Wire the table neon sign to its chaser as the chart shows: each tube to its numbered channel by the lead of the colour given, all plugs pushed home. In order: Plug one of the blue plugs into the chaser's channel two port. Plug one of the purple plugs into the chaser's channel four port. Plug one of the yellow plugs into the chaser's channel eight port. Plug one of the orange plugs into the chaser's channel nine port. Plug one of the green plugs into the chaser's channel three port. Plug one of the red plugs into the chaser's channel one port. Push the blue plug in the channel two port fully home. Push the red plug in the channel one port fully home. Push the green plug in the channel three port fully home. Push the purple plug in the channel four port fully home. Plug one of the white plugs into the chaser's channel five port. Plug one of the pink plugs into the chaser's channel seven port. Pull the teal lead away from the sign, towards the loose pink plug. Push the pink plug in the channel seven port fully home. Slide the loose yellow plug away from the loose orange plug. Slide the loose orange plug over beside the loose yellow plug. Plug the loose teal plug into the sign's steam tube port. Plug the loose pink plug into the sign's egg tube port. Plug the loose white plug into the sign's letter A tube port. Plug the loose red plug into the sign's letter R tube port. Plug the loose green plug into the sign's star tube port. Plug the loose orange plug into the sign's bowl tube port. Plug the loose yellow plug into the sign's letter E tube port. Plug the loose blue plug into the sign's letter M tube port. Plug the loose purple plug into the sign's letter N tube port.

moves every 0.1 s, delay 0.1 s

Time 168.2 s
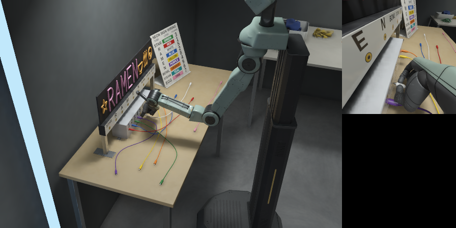C536 R459854731450586502542522588000t520545628i524569631m508554576r486551567e560813676

R511500497t502503499i501495498
R508500498i501496498m500500501r500500501
R505501498t501504498
R502501499
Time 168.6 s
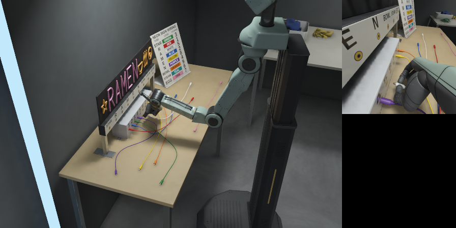C536 R464854730450586502542522588000t521545629i524569631m508554575r486552567e564815675

hold
Rm500500501
hold
hold
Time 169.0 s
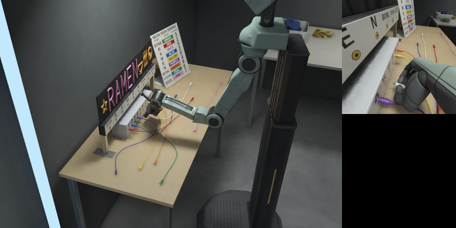C536 R464854730450586502542522588000t521545629i525569631m508554577r486552568e564815675

hold
R500500499
Rt500504498m500500499
R500499499i501495497
Rt500505497r500500499
Rm500500499
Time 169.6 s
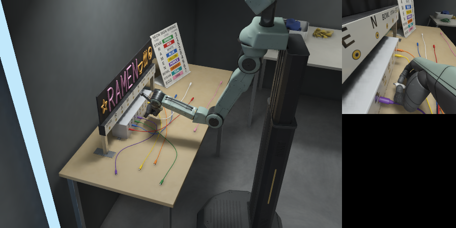C536 R464854730450586502542522588000t521545629i525569631m508554577r486552568e564815674

hold
R498500500500499499500
R495499501499497499500
R492499502499496498500
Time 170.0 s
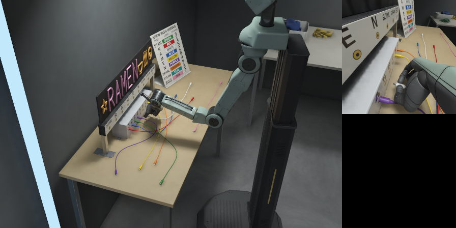C536 R464854730450587502542522588000t521545628i525569631m508554576r486552567e564815675

R489498504499495497500
R489498504499495498500
R492499503499497499500
R495500501
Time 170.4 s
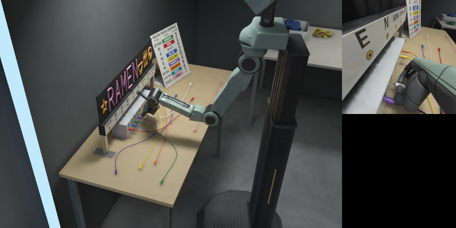C536 R460853731453588497536522590000t520545628i525569631m508554576r486552567e559813677

R496499501
hold
hold
Rt501506497i501494497
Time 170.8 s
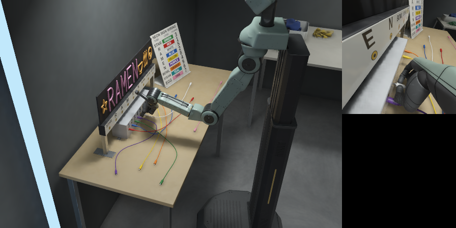C536 R458853731454588496536522591000t520545628i525569631m508554576r486552567e558812677

R499500500t501507497
Ri501493497
R500500500t501507496
R501500499
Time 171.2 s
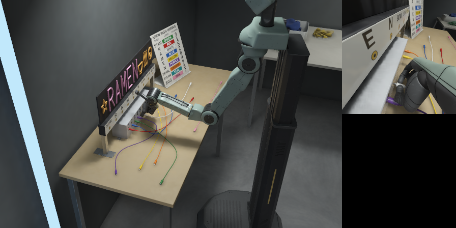C536 R458853731453588496536522591000t520545628i525569631m508554576r486552567e558812677

R504500498t501506497i501494497
R508500497t501504498i500496498
R510500497t501503498m500500501r500500501
R510500497m500499502r500499502
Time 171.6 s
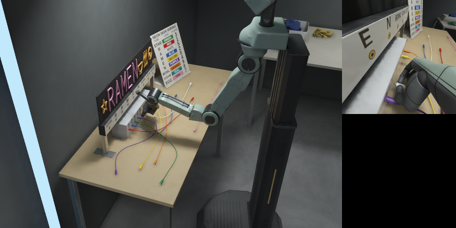C536 R460853731453588496536522591000t520545628i524569631m508554576r486552567e560813677

R509500498
R506500498
R503500499
hold
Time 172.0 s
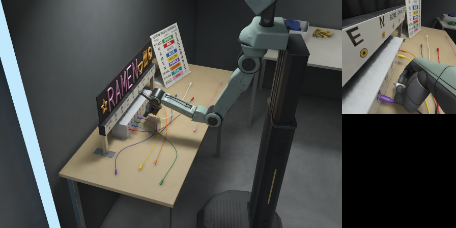C536 R464853730453588496536522591000t520544628i524569631m508553578r486551569e563814676

hold
R497501501
R494501502500501500500
R491500502500502500500
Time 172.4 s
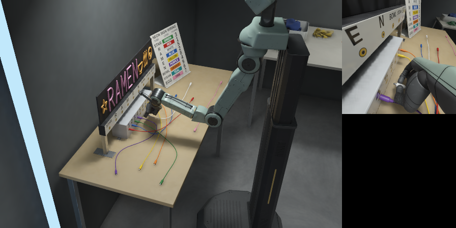C536 R463853730453588496536522591000t520544628i524569631m508553578r486551569e563814676

R490500503500502499500
R491500503
R494500502
R496499500
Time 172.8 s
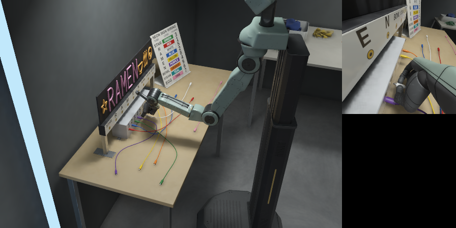C536 R459854731454589498538522590000t520544628i524569631m508553578r486551569e558812677

R497500500
hold
hold
hold
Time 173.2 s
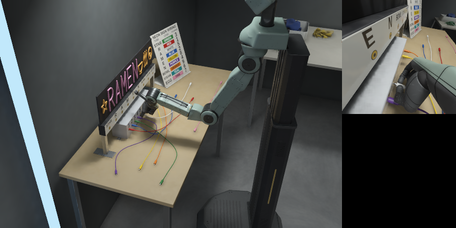C536 R458853731454589498538522590000t520544628i524569631m508553578r486551569e557811677

R499499500t501506498i501494497m500500501r500500501
Rt502509496i502491495
R497499500t502510496i502490495m500501499r500500499
R495499500t502512494i502488493r500501498
